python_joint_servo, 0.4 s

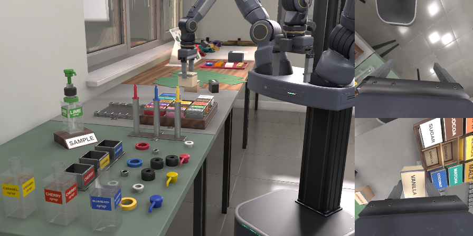R joints 70 21 37 117 -45 43 60, 317 -428 148, 0 0 -100, 89 46 0, 57. L joints -4 16 -2 109 -23 58 15, 409 237 259, 0 0 -100, 0 100 0, 110. Torso joints 530. Base. Camera 1390 1040 495, -54 -79 -29, -82 57 0
right.servo_j([1.216, 0.365, 0.654, 2.036, -0.780, 0.750, 1.040])
right.gripper.move(0.057)
left.servo_j([-0.073, 0.279, -0.037, 1.904, -0.404, 1.012, 0.263])
left.gripper.move(0.110)
torso.move(0.530)
base.move(0.000, 0.000, 0.000)

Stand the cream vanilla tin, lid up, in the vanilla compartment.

right.servo_j([0.943, 0.518, 0.638, 2.048, -0.975, 0.781, 1.247])
right.gripper.move(0.051)
left.servo_j([-0.073, 0.276, -0.037, 1.905, -0.403, 1.013, 0.262])
